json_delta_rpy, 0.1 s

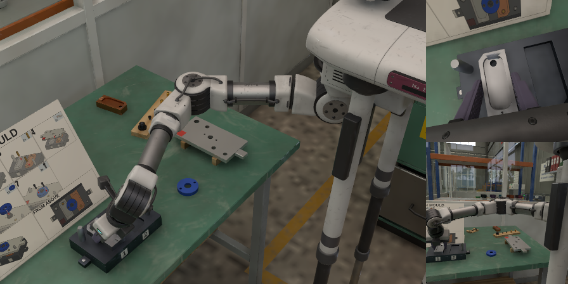R 539 551 854, 54 1 -84, 0 -100 -1, 44. Base. Camera -254 1119 1935, 48 -60 -64, -78 -62 0

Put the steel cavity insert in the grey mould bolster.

{"arm": {"position": {"x": 0.5, "y": 0.4, "z": 2.0}, "grip": 0.31}}
